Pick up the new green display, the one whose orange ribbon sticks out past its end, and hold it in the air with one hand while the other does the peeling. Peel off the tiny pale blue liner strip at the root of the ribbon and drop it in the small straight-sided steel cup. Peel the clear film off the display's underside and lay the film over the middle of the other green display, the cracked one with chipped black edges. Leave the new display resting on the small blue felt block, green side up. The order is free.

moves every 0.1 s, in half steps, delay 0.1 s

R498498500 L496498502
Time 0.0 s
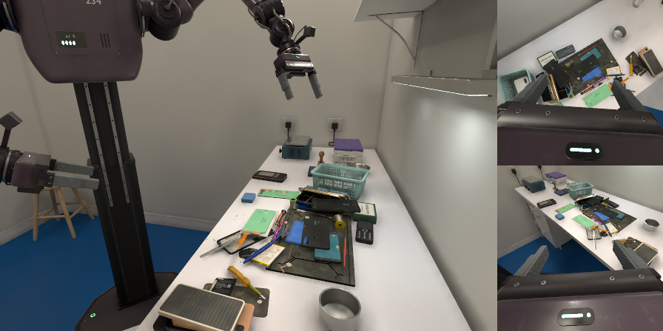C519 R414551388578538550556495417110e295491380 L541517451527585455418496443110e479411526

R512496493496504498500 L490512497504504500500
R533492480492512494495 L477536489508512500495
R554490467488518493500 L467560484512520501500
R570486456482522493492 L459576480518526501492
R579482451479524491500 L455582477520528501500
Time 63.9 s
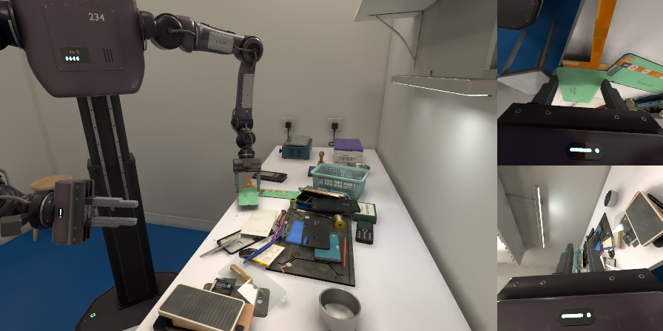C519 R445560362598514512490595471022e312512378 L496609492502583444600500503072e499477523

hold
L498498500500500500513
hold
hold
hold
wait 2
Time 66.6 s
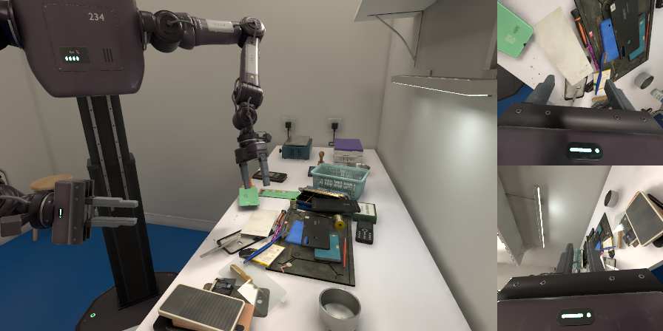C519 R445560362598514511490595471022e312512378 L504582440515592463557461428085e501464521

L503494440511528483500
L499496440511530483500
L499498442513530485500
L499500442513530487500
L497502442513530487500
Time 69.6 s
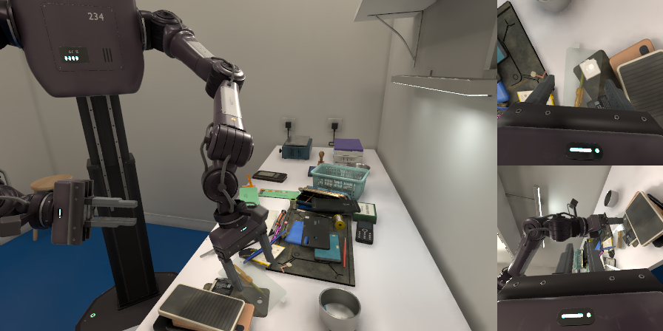C519 R445560362598514512490595471022e312512379 L500603368531595491427518434085e482504444

L496528504
L498522506
L500514506
hold
hold
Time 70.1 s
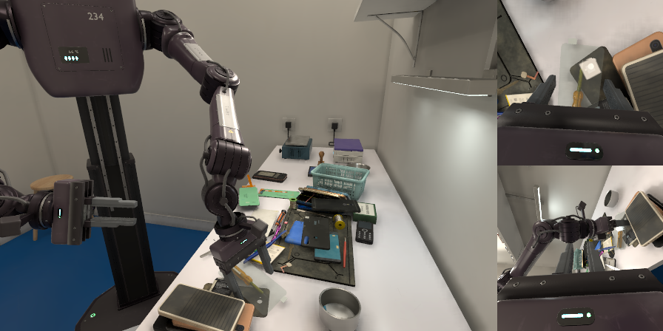C519 R445560362598514512490595471022e312512379 L500610369531595491427518434081e479506442

L498498502500500500497
L498498502500500500496
hold
hold
hold
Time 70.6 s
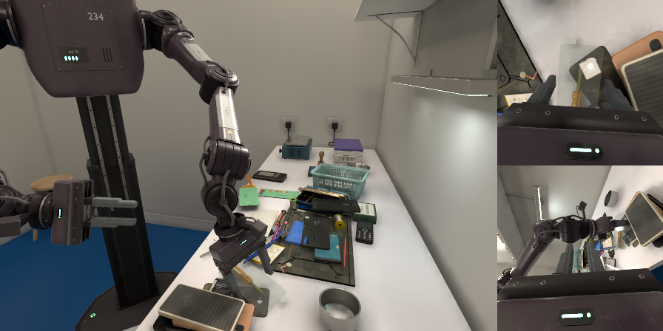C519 R445560362598514512490595471022e312512379 L500610368531595491427518434080e478507442

L500498504500500500497
hold
L500496504500500500497
L498496502
L498498502500500500497
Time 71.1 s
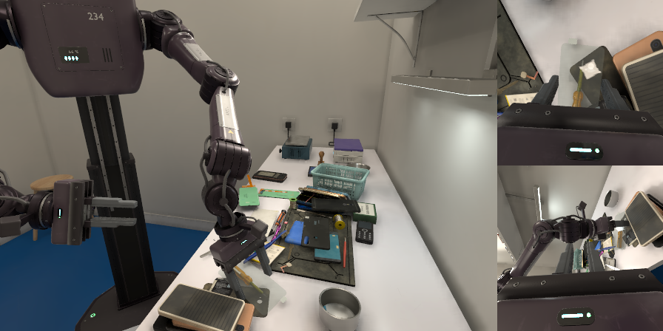C519 R445560362598514512490595471022e312512379 L500610369531595491427518434072e478506442

hold
hold
L500498504498500498508
hold
L498498504500500500500
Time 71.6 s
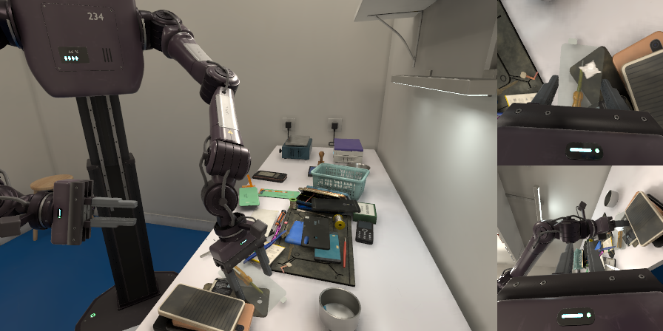C519 R445560362598514512490595471022e312512379 L500610369531595491427518434072e479507442

L498498502
hold
hold
hold
hold
